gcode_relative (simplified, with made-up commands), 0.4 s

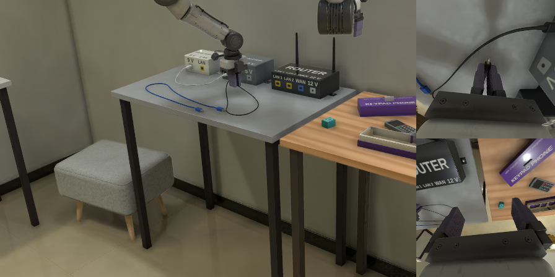R 275 -115 268, 0 0 -100, 0 -100 0, 94. L 182 310 39, 1 -1 -100, 97 -23 1, 10. Base. Camera -1382 -1096 741, 64 65 -40, 68 -73 -8

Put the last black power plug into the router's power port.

T2 G91 G1 X4.8 Y-51.2 Z13.1 A0.2 B-0.1 C-14.7 S0.0
